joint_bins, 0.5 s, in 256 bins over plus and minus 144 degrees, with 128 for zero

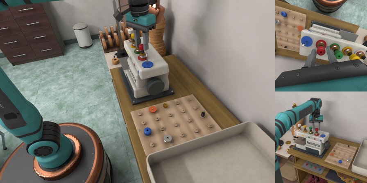R joints 11 -5 100 0 86 -26, 593 -104 227, 0 -1 -100, -26 97 -1, 34. Camera 300 -634 530, 32 67 -67, 87 -49 -8

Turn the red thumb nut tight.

128 128 128 128 128 128 79
